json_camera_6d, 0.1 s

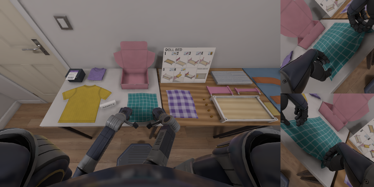R 110 176 715, 0 54 84, -25 -82 52, 1, tips 15 41 124, 21 56 125, 4 58 125, -12 52 122, -28 54 109. L -84 174 718, 0 54 84, -26 81 -52, 21, tips 16 -35 121, 21 -68 124, 4 -73 124, -12 -74 122, -28 -76 109. Base. Head 0 56. Camera 1486, 0 -56 -83
{"right": {"position": [0.110, 0.176, 0.715], "rotation": [-0.969, 0.205, -0.136, -0.246, -0.815, 0.524], "gripper": 0.001, "thumb": [0.015, 0.041, 0.124], "index": [0.021, 0.056, 0.125], "middle": [0.004, 0.058, 0.125], "ring": [-0.012, 0.052, 0.122], "little": [-0.028, 0.054, 0.109]}, "left": {"position": [-0.084, 0.174, 0.718], "rotation": [0.964, 0.221, -0.145, -0.264, 0.810, -0.523], "gripper": 0.021, "thumb": [0.016, -0.035, 0.121], "index": [0.021, -0.068, 0.124], "middle": [0.004, -0.073, 0.124], "ring": [-0.012, -0.074, 0.122], "little": [-0.028, -0.076, 0.109]}, "base": [0.000, 0.000, 0.000], "head": [0.000, 0.978]}

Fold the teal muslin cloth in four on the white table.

{"right": {"position": [0.110, 0.177, 0.716], "rotation": [-0.969, 0.205, -0.136, -0.246, -0.815, 0.525], "gripper": 0.005, "thumb": [0.015, 0.036, 0.124], "index": [0.021, 0.058, 0.125], "middle": [0.004, 0.059, 0.125], "ring": [-0.012, 0.056, 0.122], "little": [-0.028, 0.057, 0.109]}, "left": {"position": [-0.084, 0.175, 0.719], "rotation": [0.964, 0.221, -0.145, -0.264, 0.811, -0.521], "gripper": 0.036, "thumb": [0.015, -0.021, 0.124], "index": [0.021, -0.073, 0.125], "middle": [0.004, -0.075, 0.125], "ring": [-0.012, -0.073, 0.122], "little": [-0.028, -0.075, 0.109]}, "base": [0.000, 0.000, 0.000], "head": [0.000, 0.978]}
